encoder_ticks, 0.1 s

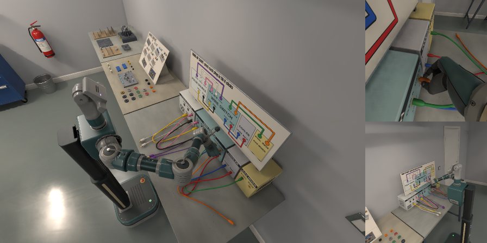R joints 91 44 -109 89 -127 79 -16, 661 -273 976, 55 14 -82, -9 -97 -23, 1, tips 12 35 123, 16 58 125, 7 45 63, -10 41 57, -21 40 52. Torso joints 751. Base. Camera 159 -684 1979, 31 57 -76, 88 -48 1
3086,2553,813,3056,602,2946,1862,1,12,35,123,16,58,125,7,45,63,-10,41,57,-21,40,52,751,0,0,2048

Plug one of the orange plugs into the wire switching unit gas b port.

3079,2527,818,3018,607,2951,1872,0,20,73,102,24,22,103,7,45,63,-10,41,57,-21,40,52,751,0,0,2048
